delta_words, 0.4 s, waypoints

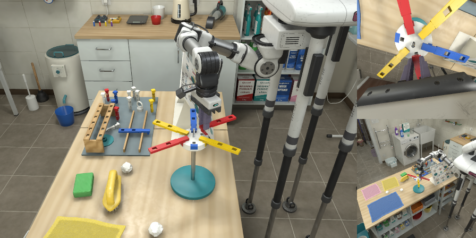R 81 617 868, -1 100 0, -48 0 88, 17. Base. Camera 1741, 0 57 82, 100 1 0

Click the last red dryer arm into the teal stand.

R down 2 away 1 close 17 B500500500
